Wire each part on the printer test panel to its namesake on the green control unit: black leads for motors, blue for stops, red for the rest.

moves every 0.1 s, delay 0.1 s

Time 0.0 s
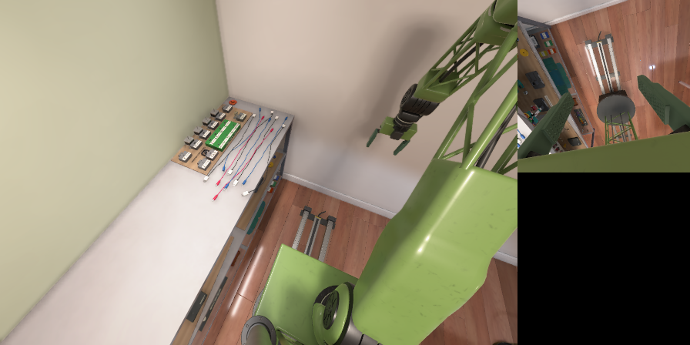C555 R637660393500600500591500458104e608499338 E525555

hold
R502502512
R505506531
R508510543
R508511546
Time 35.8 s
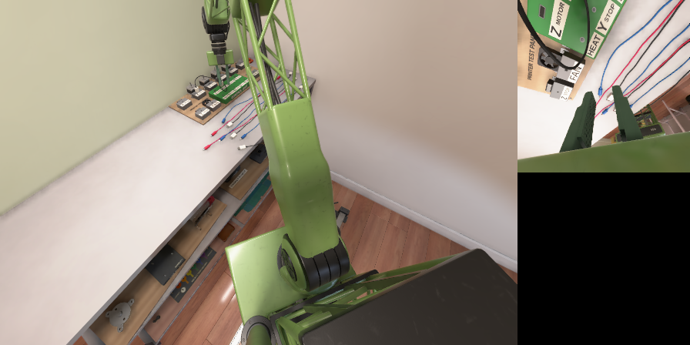C555 R459628462504595468599500514027e491508390 E480555

R503504473485513499500
R503507475485513500500
R502508476486513501500
R501512479486513502500
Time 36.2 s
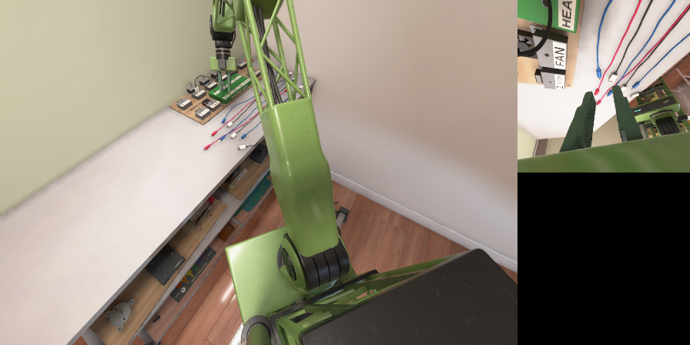C555 R460630451497585448600500494027e493510394 E480555

R501516482485513502500
R501519487485513503500
R500521491486513504500
R499521494486513504500
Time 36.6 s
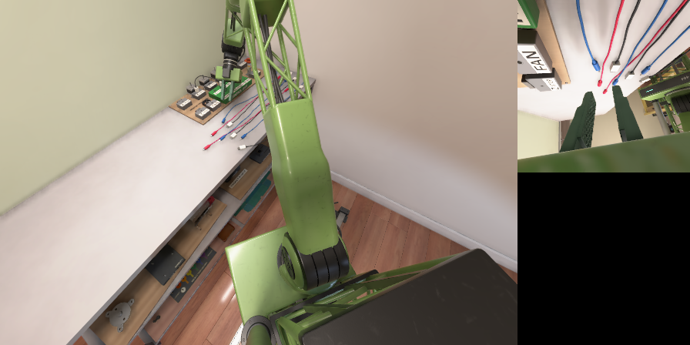C555 R460636444484574435597500477027e497516400 E480555

R499519497487513505500
R498515499488513505500
R498512500489512505500
R499509500492508504500
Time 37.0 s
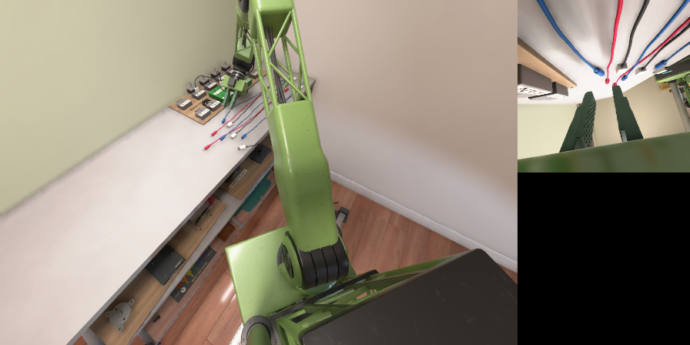C555 R460645442464556426590500456027e501526410 E480555

R500505500495505503500
R499502500
R500501500499501501500
hold
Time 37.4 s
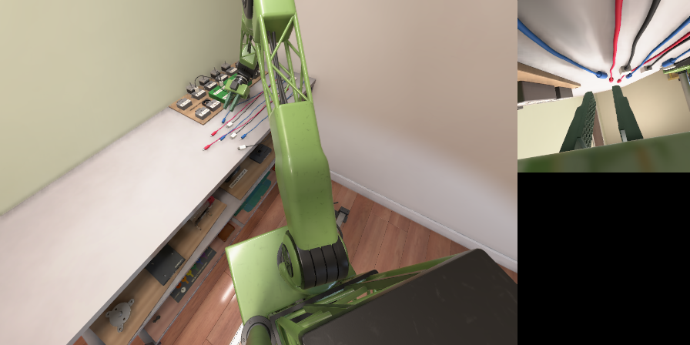C555 R459647442457550425587500450027e504530414 E480555

hold
R495505493505497497500
R490510486509494495500
R488511483511493495500
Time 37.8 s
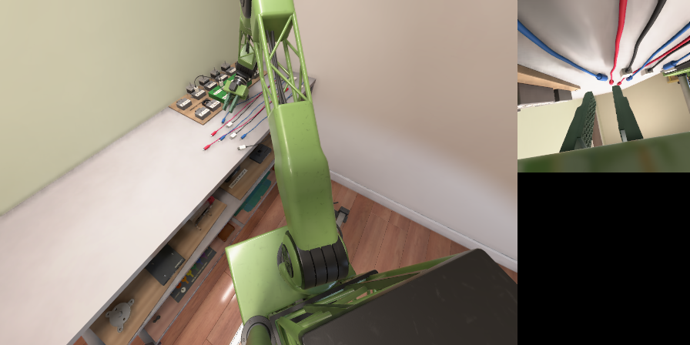C555 R458649440460554426588500452027e503529413 E480555

R490512485510493495500
R493512488506495496500
R495512493
R497508498
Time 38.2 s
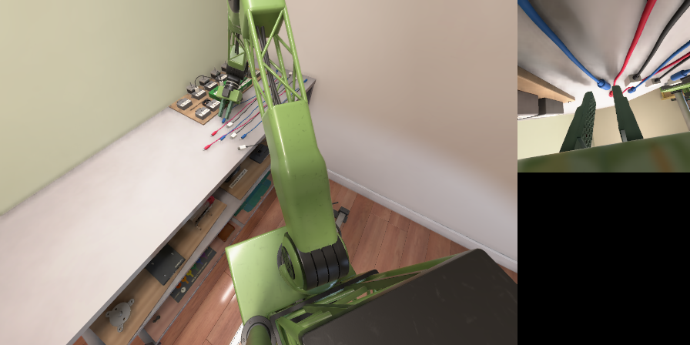C555 R454654435470564430592500460027e495525408 E480555

R496503500
R497503501
R499504501
R500503500
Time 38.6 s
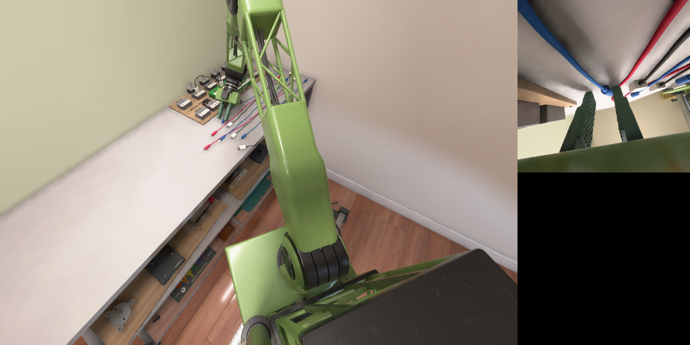C555 R453656434470564430592499460027e494526408 E480555

R500501500500500500473
hold
hold
hold
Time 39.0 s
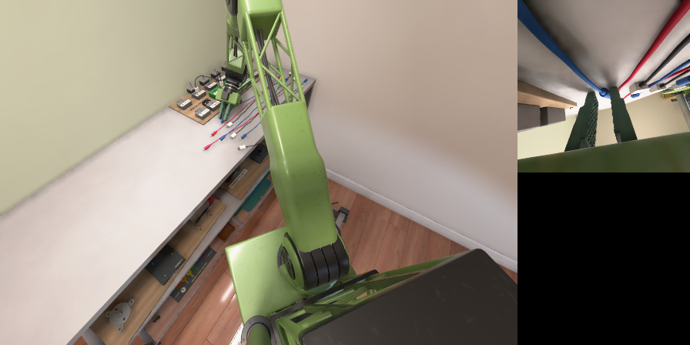C555 R453657434470564430592499460014e494527409 E480555

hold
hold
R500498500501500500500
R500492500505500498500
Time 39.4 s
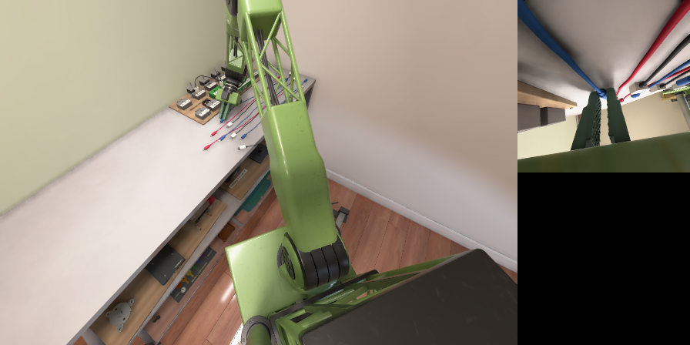C555 R453657434470565430592499460011e494527409 E480555

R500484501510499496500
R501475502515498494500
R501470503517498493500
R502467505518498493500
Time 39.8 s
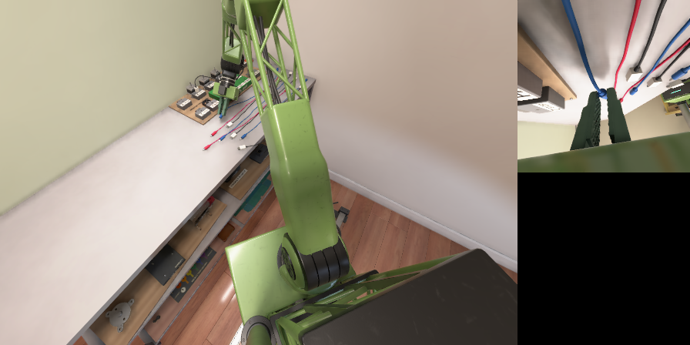C555 R453649435476577441592500461012e494517400 E480555

R502467509518498492500
R502469516518498492500
R502472523518498493500
R503479530518498494500
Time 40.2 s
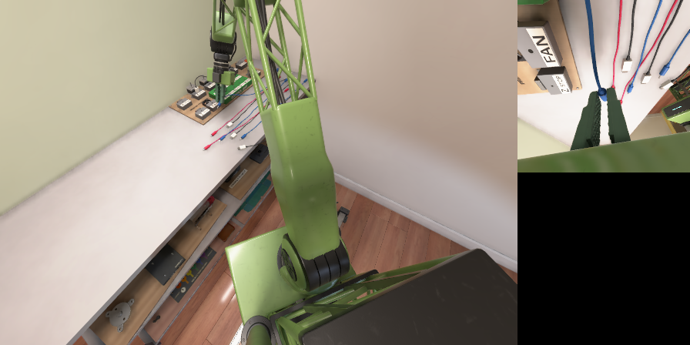C555 R454635441487592464593500464011e494501384 E480555

R503485534518498494500
R504491537518498493500
R504495539518498493500
R504498540518498494500
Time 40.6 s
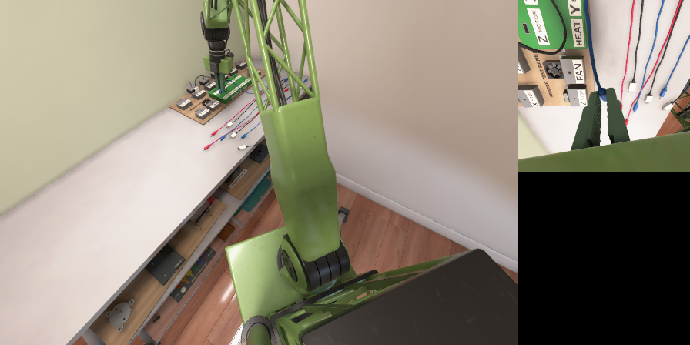C555 R455628456497599490594500467011e493496377 E480555

R504500539519498494500
R504502539519498494500
R503504539519498494500
R504509539519498494500
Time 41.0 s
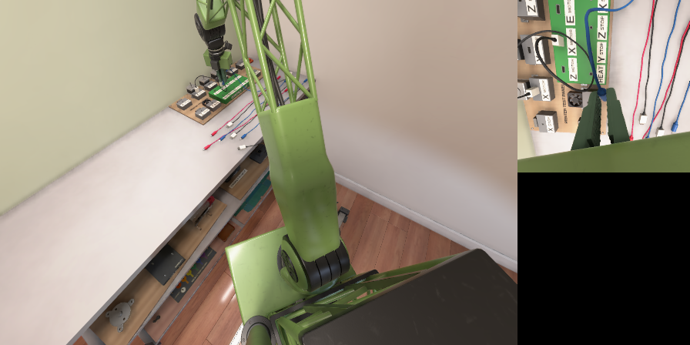C555 R457628473505598517595500470011e491497377 E480555

R504512536518498494500
R503514525516499495500
R502515515513499496500
R501515510511499497500
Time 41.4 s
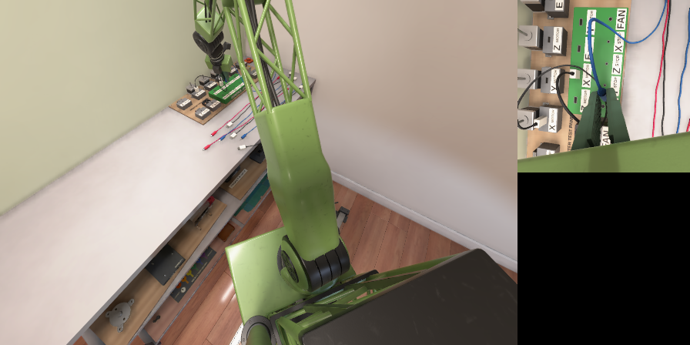C555 R458633486512590541596500472011e488500380 E480555

R501515507510499497500
R501511504510499497500
R501510502510499497500
R500510501509499497500
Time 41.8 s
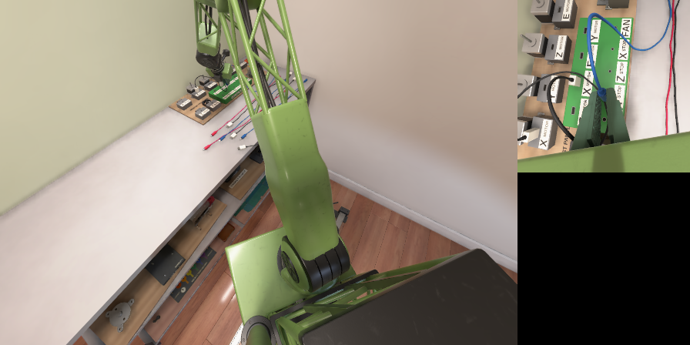C555 R459638489515582555597500474011e484503382 E480555

R500508501507499498500
R500505501505499499500
hold
hold
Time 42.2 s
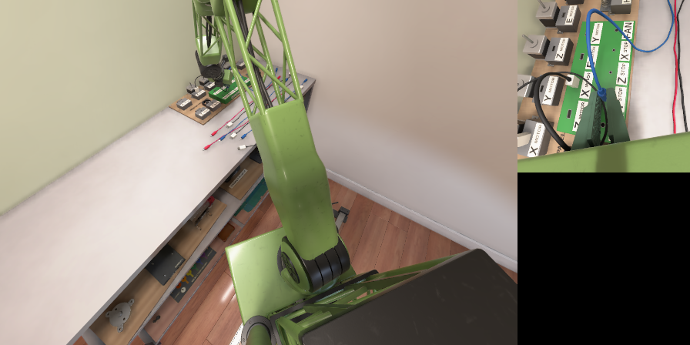C555 R459641489516576562597500475011e482505383 E480555

hold
hold
R501500500505500498500
R501500501510500497500
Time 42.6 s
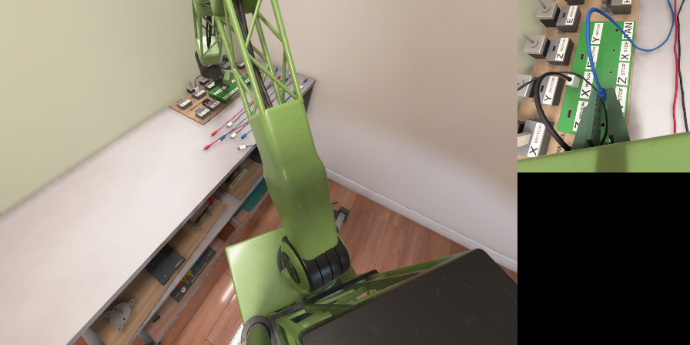C555 R459641489517576563597500475011e482505383 E480555

R500500501512500497500
R501499501512501497500
R500499500508500498500
R500500500503500499500
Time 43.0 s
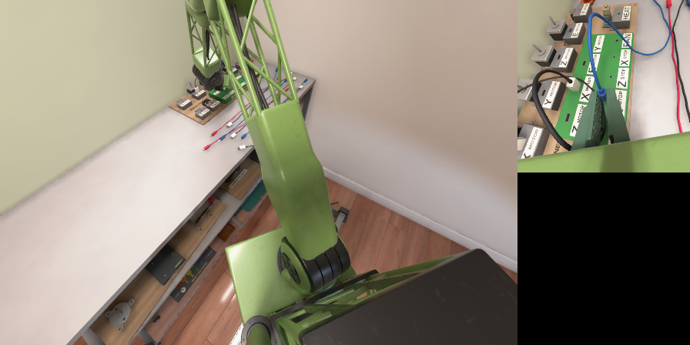C555 R459641490520563575597499475011e478506383 E480555

R501500500
hold
hold
R499502501499500501500
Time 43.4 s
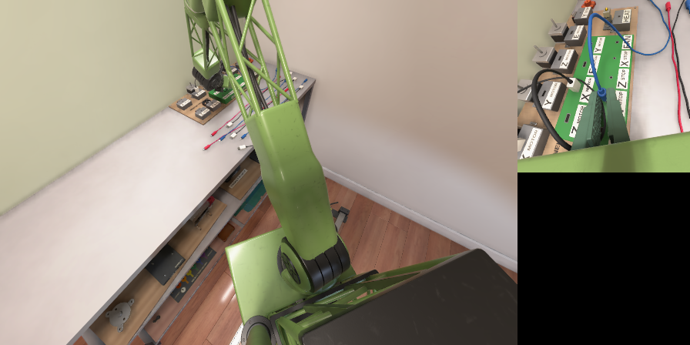C555 R459641490520562576597499475011e478507383 E480555

R499504501497500502500
R500505501
R500506500
R500509500
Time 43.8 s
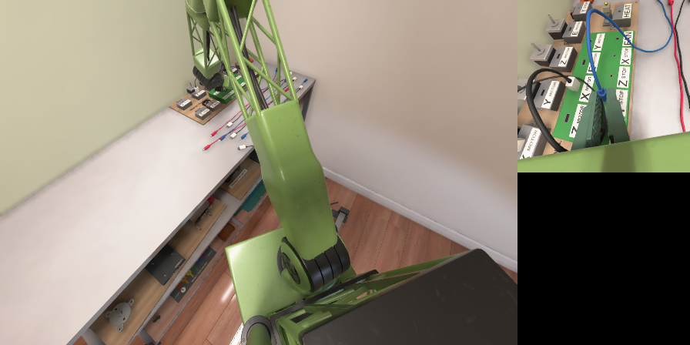C555 R459643490519565574597500475011e478507384 E480555

R500510501
R500511501
R500512501499500500500
R500515501
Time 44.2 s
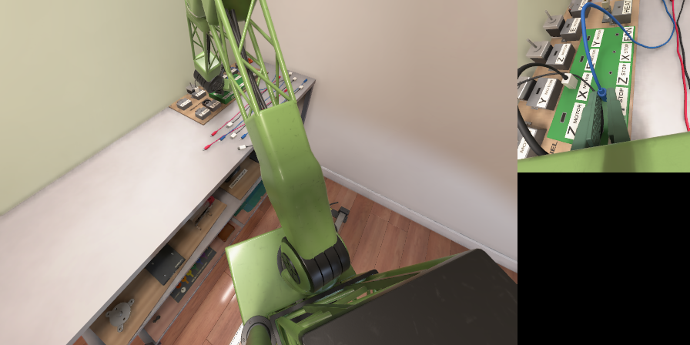C555 R459646490519564574597500475011e477509386 E480555

R500515501
hold
hold
R500509501
